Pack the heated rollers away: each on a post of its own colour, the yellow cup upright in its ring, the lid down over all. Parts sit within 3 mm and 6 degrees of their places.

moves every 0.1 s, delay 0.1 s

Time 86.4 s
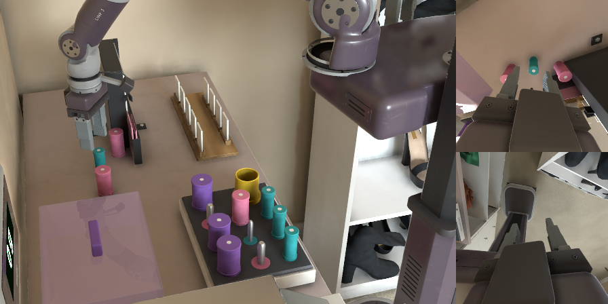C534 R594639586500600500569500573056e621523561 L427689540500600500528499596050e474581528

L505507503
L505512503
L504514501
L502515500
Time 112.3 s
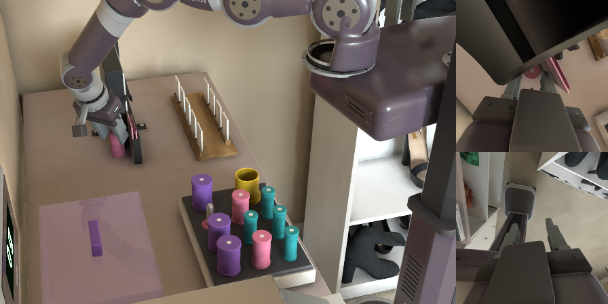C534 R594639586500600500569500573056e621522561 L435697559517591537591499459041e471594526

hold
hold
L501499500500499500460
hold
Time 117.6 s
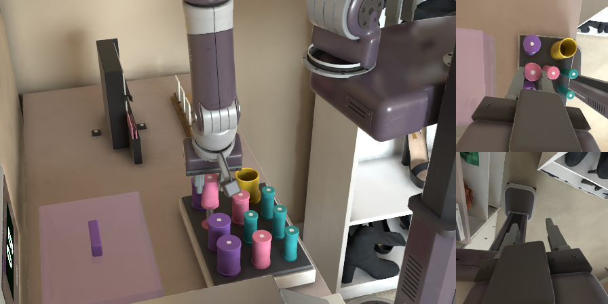C534 R594639586500600500569500573056e621522561 L491677483494591540598499518033e499554463

L501522501
L501518501500499501500
L501514501
L500508501
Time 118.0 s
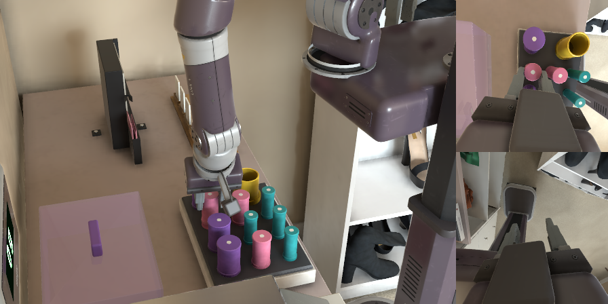C534 R594639586500600500569500573056e621522561 L492686483493591540598500518033e496563460

L500504501500500500515
hold
hold
L501499501
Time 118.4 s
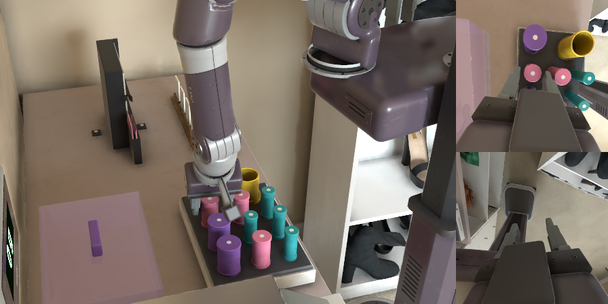C534 R594639586500600500569500573056e621522561 L491688483493591541598500518048e495566459

L501498501
L501494501
L501489501
L500482500
L500478500499499500500
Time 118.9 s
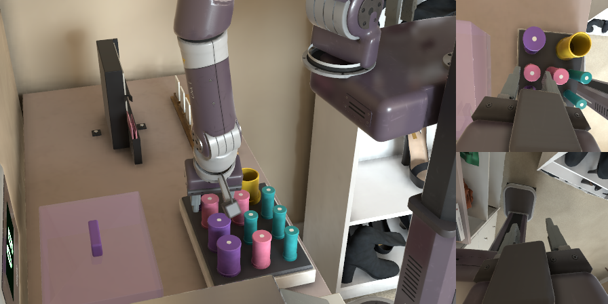C534 R594639586500600500569500573056e621522561 L491686484493591540598500518048e496564460

L498483499499495500500
L495490498499490499500
L493494498499487499500
L492495497498486500500
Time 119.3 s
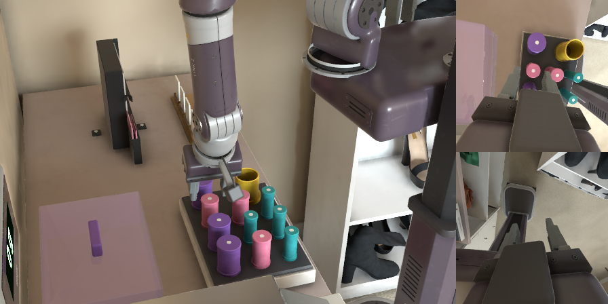C534 R594639586500600500569500573056e621522561 L490679483490592538596499526048e498556462

L491495496498484499500
L490496495498482499500
L489497495498481499500
L489497495498482499494
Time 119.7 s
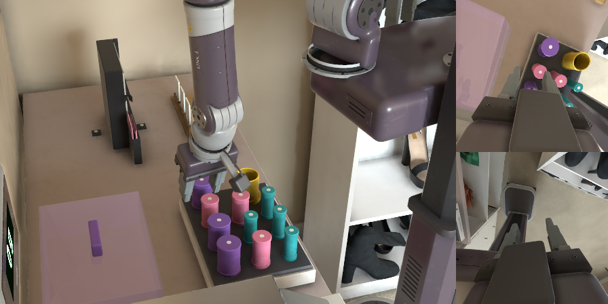C534 R594639586500600500569500573056e621522561 L486677481483593532587499549048e499554465

L490497495498482499500
L490497495498481498500
L491497495498481498500
L490498495498482498500
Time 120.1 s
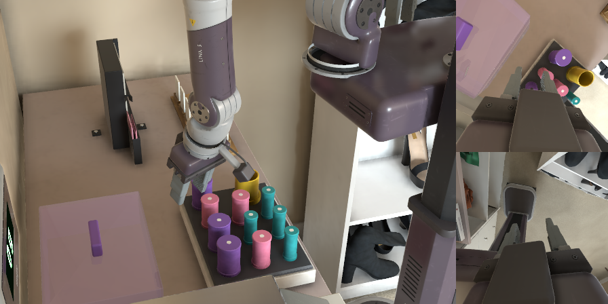C534 R594639586500600500569500573056e621522561 L481676478477594524569499572042e499552468

L490498495498482498500
L490498495498482498500
L491498495498481498500
L491498495499481498500
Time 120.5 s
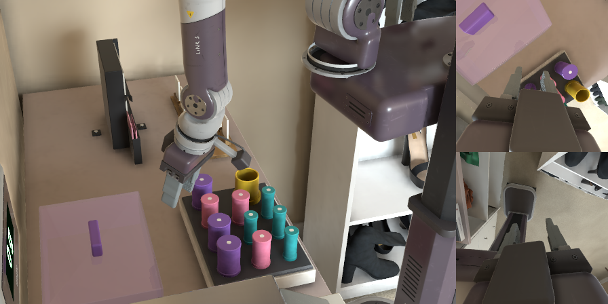C534 R594639586500600500569500573056e621522561 L476676476475596514546499589042e497551472

L491498495499482498500
L491498494499482498500
L491498494499482498500
L492498495499482498500
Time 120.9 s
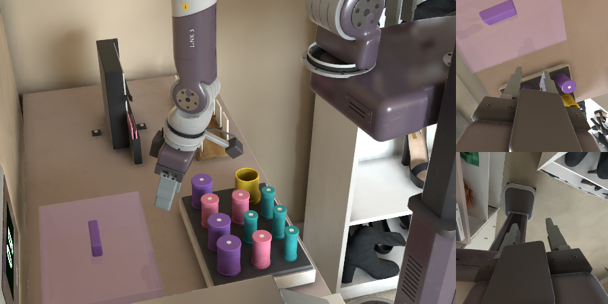C534 R594639586500600500569500573056e621522561 L472675473475597506519499598042e496551475

L492498495499481498500
L492498495500481497500
L491498495500482497500
L491498495500482498500
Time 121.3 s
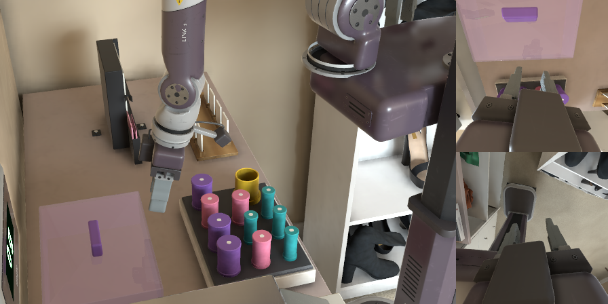C534 R594639586500600500569500573056e621522561 L468675471478598498490499600042e494550478

L492499496500482498500
L492498495500482498500
L491498495500481498500
L492498496501481498500
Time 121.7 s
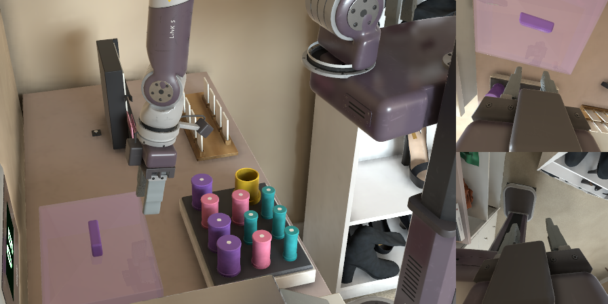C534 R594639586500600500569500573056e621522561 L464675468483598493463500593042e492551481

L492498496501482498500
L491499495501482498500
L492499495501482498500
L492498496501482498500
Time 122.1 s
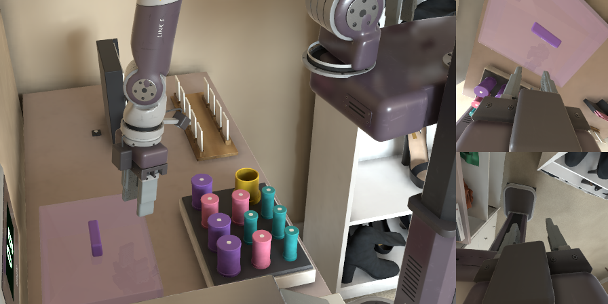C534 R594639586500600500569500573056e621522561 L460674466489599491438500578042e490553482

L492498496501481499500
L492499496502481499500
L492499496502482499500
L492499496502482499500
